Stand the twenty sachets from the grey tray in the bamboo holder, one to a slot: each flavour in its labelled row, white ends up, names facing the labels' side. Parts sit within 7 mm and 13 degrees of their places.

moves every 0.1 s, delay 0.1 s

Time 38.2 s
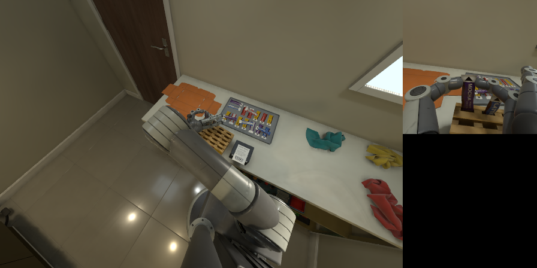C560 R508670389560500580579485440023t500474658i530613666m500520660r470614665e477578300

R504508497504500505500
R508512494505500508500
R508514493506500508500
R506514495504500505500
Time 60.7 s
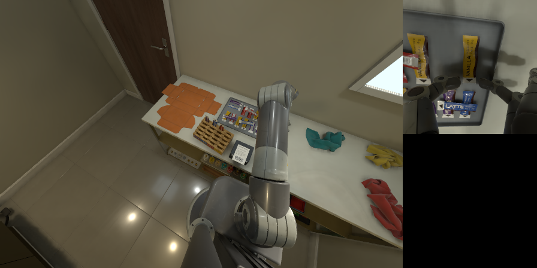C560 R630710395506600497589494455035t500469658i530625657m500528660r470624657e566590337

R501509500
hold
hold
R499502500t500504501m500496500
R499503501m500495500
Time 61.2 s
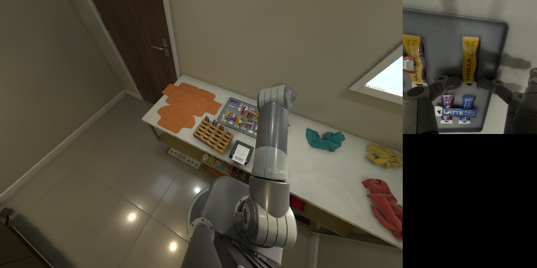C560 R630712395506600498589494455035t500470657i530625657m500528660r470624657e567591337

R499503501t500504501m500495500
R499503500m500495500
Rt500503501m500495500
Rm500501500
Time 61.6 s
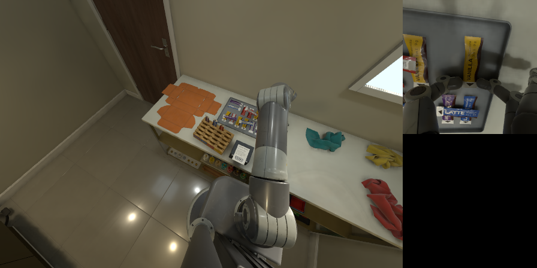C560 R630712395505600498589494455026t500473657i530625657m500523660r470624657e566591337

Rt500498501m500499500
Rt500499500i500497503m500497499r500497502
Ri500494505r500494505
Rt500501500i500493505m500497499
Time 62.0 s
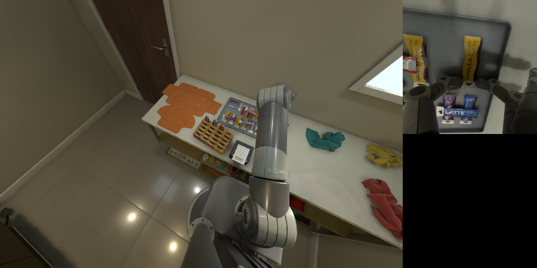C560 R630712395505600498589494455024t500473657i530622659m500521660r470622659e566591337

Rr500496504
Ri500495504r500495504
Rr500495504
R501498500
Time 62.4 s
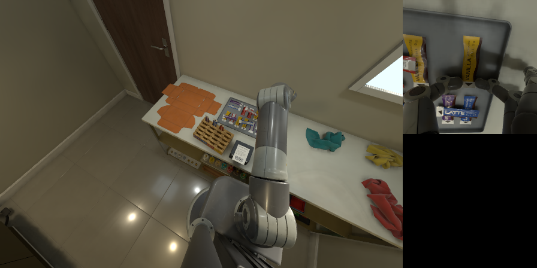C560 R630712395505600498589494455024t500473657i530616664m500520660r470617664e566591337

R499492500
R491484503500499501500i500498501r500498501
R482481506500498502500
R478495507501497502500
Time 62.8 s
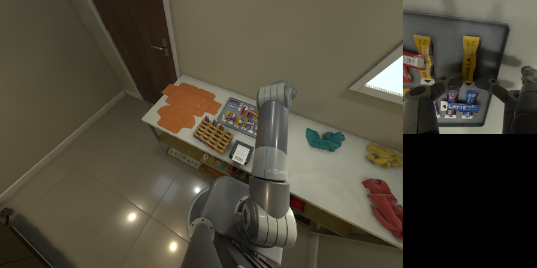C560 R627707396505600498590495456023t500474658i530613666m500520660r470613666e565589337

R479511507501496502500
R487517504500498502500
R496515502
R500509500
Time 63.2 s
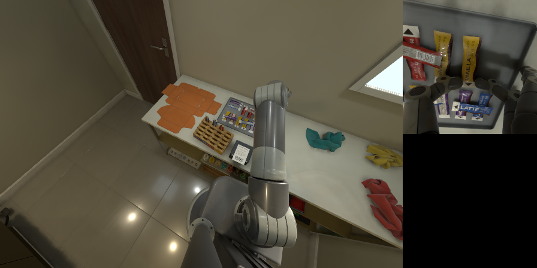C560 R620711398502600499591498459023t500474658i530613666m500520660r470613666e562589337

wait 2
R500503499m500499500
R500502499t500499500i500499500m500500501
R500501499t500498500i500499500m500502500
R500500499t500497500i500500501m500503500
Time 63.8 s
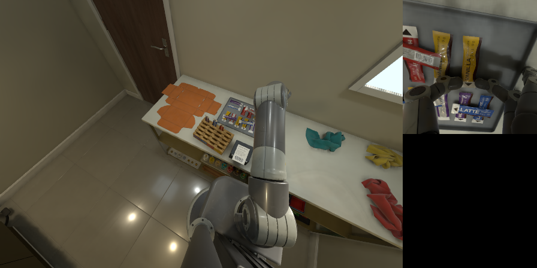C560 R620712399502600499591498459023t500473657i530613665m500520660r470613666e563590338

R500497499t500495501i500499501m500505500
R500493500t500494501i500503498m500506500r500503498
R500483500500502500500t500498500i500507495m500505500r500507495
R500476500501507500500i500509493r500509493
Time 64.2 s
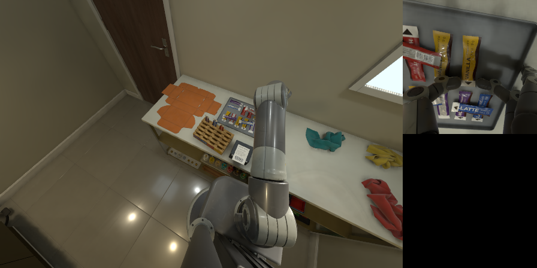C560 R620710399502600499591498459032t500469658i530614666m500525660r470613666e562589337

R500479500502519500500t500501500i500506495r500508494
R500487499501531501500i500503497r500505496
R500492500501537502500i500505496r500503498
R501493500501537501500
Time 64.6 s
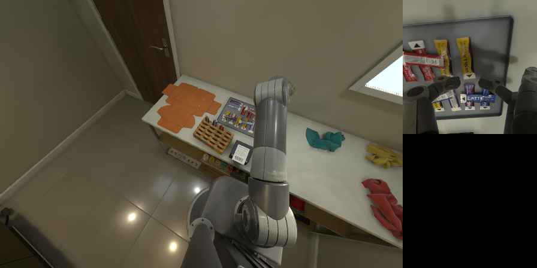C560 R620702398501600501571500430035t500469658i530620661m500528660r470623658e560583336

R500493500501536501500
R499493500501536502500r500501499
R500493499501536502500
R501493499501536502500
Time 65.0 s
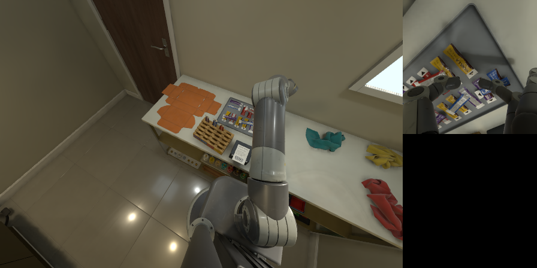C560 R619699399500600502528502404035t500469658i530625657m500528660r470624657e558583336

R500493500500536502500
R499493500500536502500
R499493500500536502500
R499493499500536502500
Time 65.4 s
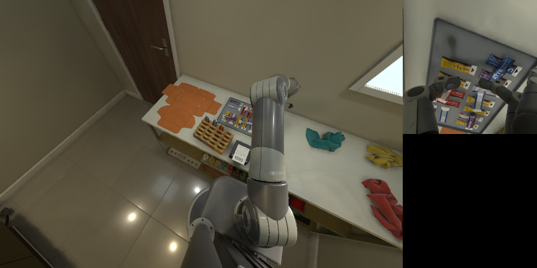C560 R619695398498600504466503406035t500469658i530625657m500528660r470624657e556581336

R499497499500536503500
R498501499499535503500
R499505499498535503500
R500506500498536502500
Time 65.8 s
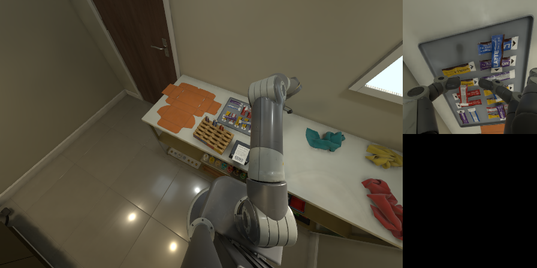C560 R619695398497600504421500439035t500469658i530625657m500528660r470624657e555582336

R500507500498536502500
R499508499499536502500
R500508499499536502500
R500507500498536503500
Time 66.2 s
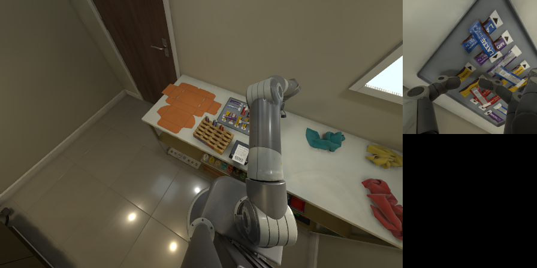C560 R618698398496600504400496491035t500469658i530625657m500528660r470624657e554585337

R500509500497536503500
R500511500497534502500
R500515500499522501500
R500517500500509500500
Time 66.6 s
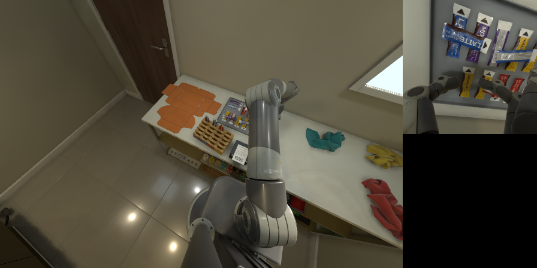C560 R618702398494600503409494542035t500469658i530625657m500528660r470625657e555590338

R500511500
R500504500500500500500
hold
hold
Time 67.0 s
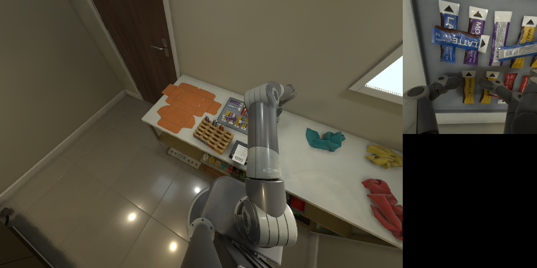C560 R618707398494600503411493546035t500469658i530625657m500528660r470624657e556592339

R500506499500499500500
R499513499
R499516500499499500500
R500513500
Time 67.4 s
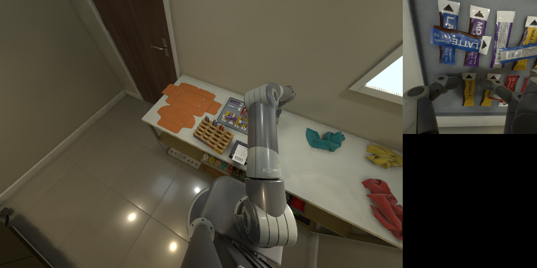C560 R618709398494600503411493545035t500469658i530625657m500528660r470625657e556593339

R500508500500499500500
R499504500
hold
Rt500499502
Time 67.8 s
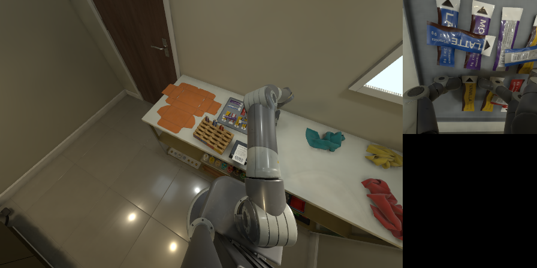C560 R618712398495600502410494544034t500470656i530625657m500528660r470625657e556596340

Rt500503502m500496500
Rm500495500
Rt500504501m500495500
Rm500495500
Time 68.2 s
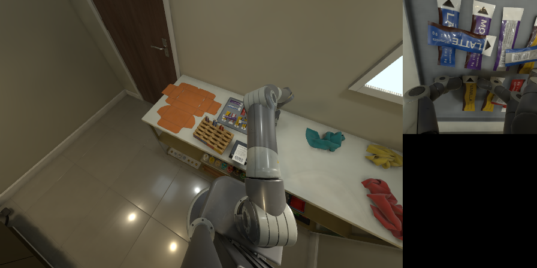C560 R619712398495600502410495544028t500472657i530625657m500523660r470625657e556596340

Rt500503501m500495500
Rt500503501m500495500
Rt500499500i500499500m500499499
Rt500500499i500497503m500499499r500497503
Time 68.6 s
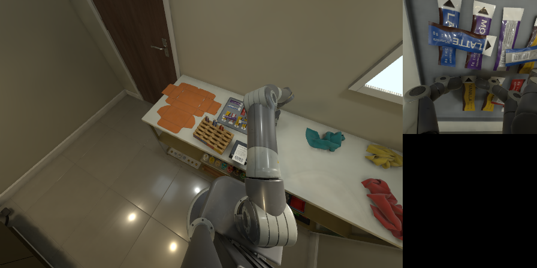C560 R619712398495600502410495544024t500473658i530625657m500520660r470625657e556596340

Rt500502500i500494505m500498499r500495504
Ri500493506r500495504
Ri500496503r500496503
Rr500494504
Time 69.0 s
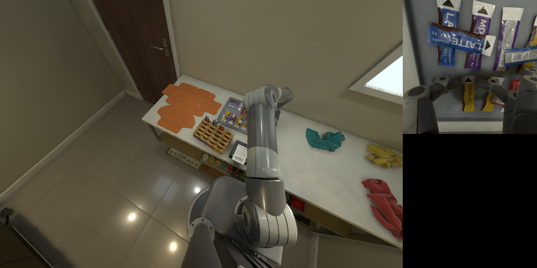C560 R619712398495600502410494544024t500472657i530618663m500519660r470620661e556596340

Ri500501499r500494504
Rt500502500i500501499r500497503
Rt500501500i500501499m500499500r500501500
R499503500t500499500m500501500r500502499
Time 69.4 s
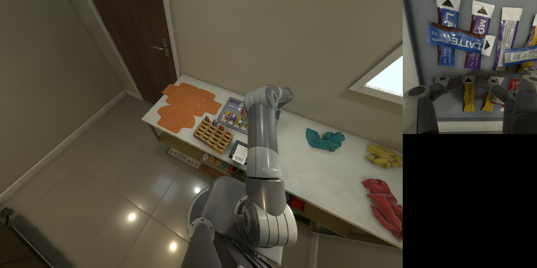C560 R619712398494600503410493544024t500472657i530617664m500519660r470618663e557595340

R498502500t500497500m500502500r500504497
R499501500t500496500i500501499m500504500r500502498
R499498500t500495500m500505500r500503497
R499493500t500495501r500503497
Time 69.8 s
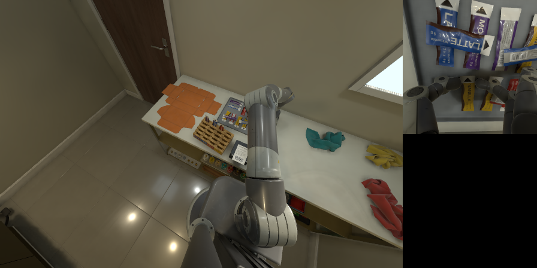C560 R618712398494600503410493544030t500469657i530615665m500523660r470618663e557595340

R499489500t500498501i500503498r500504497
R499488500t500501501i500506495m500504500
R499492500500501500500t500502500r500505496
Rt500502500i500506495r500505496
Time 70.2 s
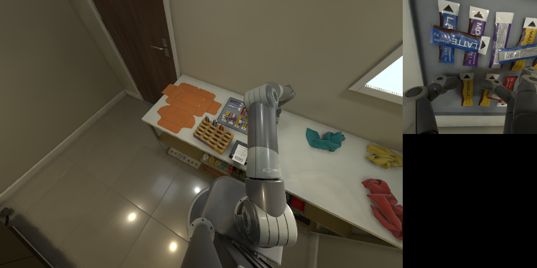C560 R618708398494600503410494544035t500468657i530616664m500526660r470619662e556593339

Ri500508493r500504496
Ri500508493r500503497
Rt500501501i500505496r500504496
Ri500505496
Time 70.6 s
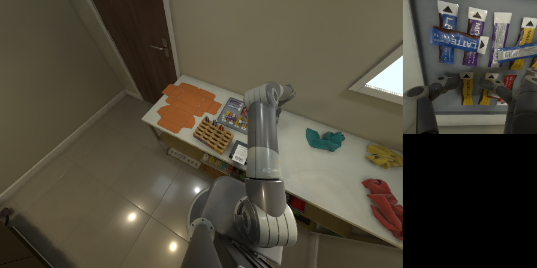C560 R618707398494600503411494545036t500469657i530622660m500528660r470621660e555592339

Ri500503497
hold
Ri500502498
hold
R502504500500498500500
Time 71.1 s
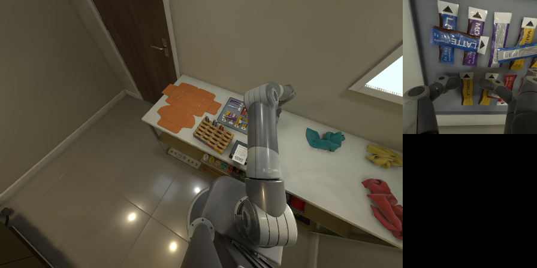C560 R618707398494600503411494545035t500470658i530622659m500528660r470621660e555592339

R504509501500496500500
R503511500500497500500
R501511499500498500500
R500507500
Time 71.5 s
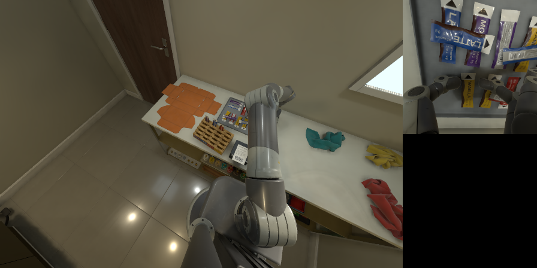C560 R619710398494600502409494541035t500470658i530623659m500528660r470621660e557595339

hold
hold
Rt500504500i500502498m500495500r500503497
hold
Rm500495500
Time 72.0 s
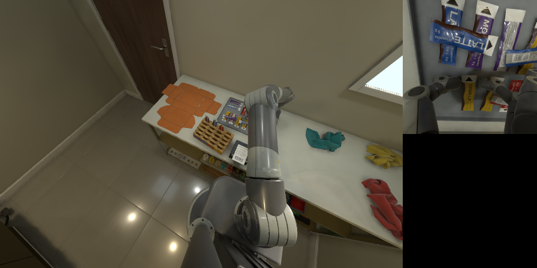C560 R619712398494600502409494540031t500471658i530622659m500526660r470621660e557596340

Rt500503500m500495500
Rt500503500m500495500
Rt500503500m500495500
Rt500499500m500499499
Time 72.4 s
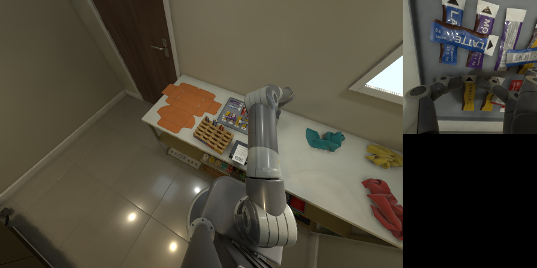C560 R619712398494600502409494540024t500474658i530622660m500521660r470621661e557596340

Rt500500499i500501499m500498499r500502498
Ri500499501r500500499
Rt500501500i500498501m500497499r500499500
Ri500498501
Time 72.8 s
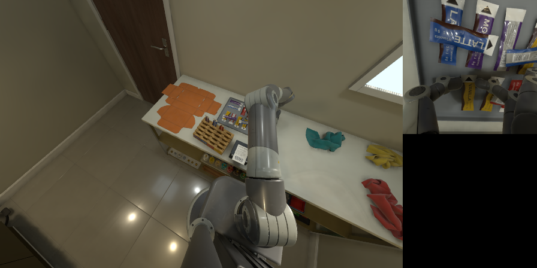C560 R619712398494600502409494540023t500473657i530620661m500520660r470618663e557596340

hold
Ri500495504r500502499
R500499500
R500494500
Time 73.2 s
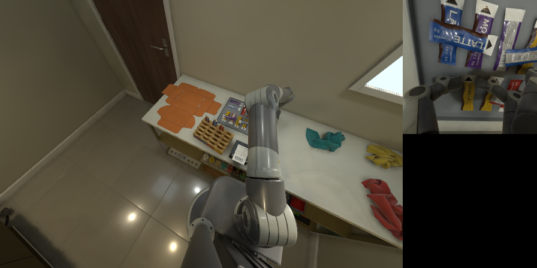C560 R619712398494600503409493540023t500473657i530618663m500519660r470617664e557596340

R499485500501501500500
R498474502502502500500
R497467503504507502500t500502500i500499501r500499501
R494463505510516507500
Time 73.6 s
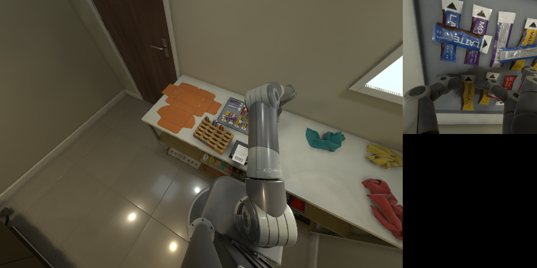C560 R618703399494600505410492543023t500473657i530614666m500519660r470618663e555588338

R492464505514524512500
R491469503516528515500i500501499
R490475502516530516500
R488478500515530517500
